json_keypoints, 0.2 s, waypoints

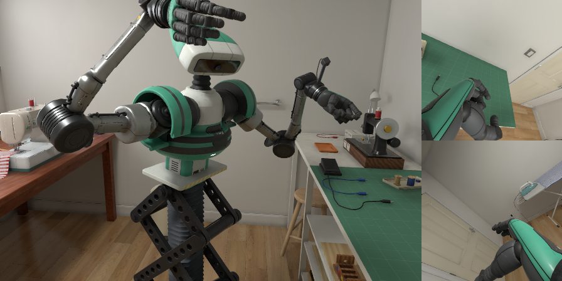R 425 -421 621, 94 27 -20, 26 -96 -9, 96, tips 15 -12 123, 21 106 124, 4 106 125, -13 107 122, -28 104 102. L 485 190 373, 49 -76 -42, -73 -63 28, 22, tips 16 -21 107, 17 -72 107, 6 -43 74, -10 -40 66, -21 -39 60. Base. Camera 745 -911 555, -57 79 -25, 81 59 1
{"right": {"points": [312.1, -453.0, 644.6, 410.3, -364.8, 626.2, 440.1, -476.5, 615.7], "thumb": [15.0, -12.0, 123.1], "index": [21.1, 105.6, 124.2], "middle": [4.0, 106.3, 125.3], "ring": [-12.5, 106.7, 121.6], "little": [-28.1, 104.4, 102.2]}, "left": {"points": [426.7, 281.0, 423.8, 470.4, 176.7, 378.7, 500.6, 202.7, 367.0], "thumb": [16.2, -21.1, 106.8], "index": [16.6, -72.0, 107.3], "middle": [6.0, -43.3, 74.0], "ring": [-9.8, -40.1, 66.2], "little": [-21.5, -39.1, 59.9]}, "base": [0.0, 0.0, 0.000]}

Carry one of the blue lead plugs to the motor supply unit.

{"right": {"points": [312.2, -453.0, 644.5, 410.5, -364.9, 626.1, 440.2, -476.6, 615.5]}, "left": {"points": [419.9, 313.1, 392.5, 476.7, 222.9, 333.7, 498.9, 253.6, 321.6], "thumb": [16.1, -20.1, 105.8], "index": [16.6, -70.1, 107.3], "middle": [6.0, -43.3, 75.0], "ring": [-10.8, -40.1, 66.2], "little": [-20.4, -39.1, 59.9]}, "base": [-0.1, -0.3, 0.000]}
